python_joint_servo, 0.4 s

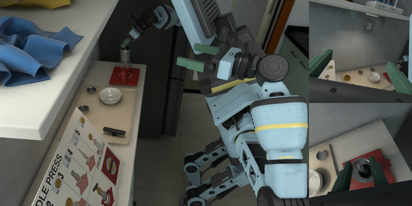R joints 142 72 -94 119 -108 81 58, 537 -379 210, 61 -11 -78, -18 -98 0, 35. L joints 67 92 46 141 -72 67 44, 275 264 490, 89 -45 -7, -46 -89 -5, 110. Torso joints 384. Base. Camera 374 886 789, -2 -79 -61, -100 -3 7
right.servo_j([2.471, 1.260, -1.649, 2.081, -1.882, 1.412, 1.011])
right.gripper.move(0.035)
left.servo_j([1.163, 1.609, 0.810, 2.459, -1.265, 1.171, 0.760])
left.gripper.move(0.110)
torso.move(0.384)
base.move(0.000, 0.000, 0.000)

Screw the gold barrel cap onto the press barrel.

right.servo_j([2.504, 1.276, -1.614, 2.118, -1.835, 1.459, 1.000])
left.servo_j([1.164, 1.609, 0.810, 2.459, -1.264, 1.172, 0.760])
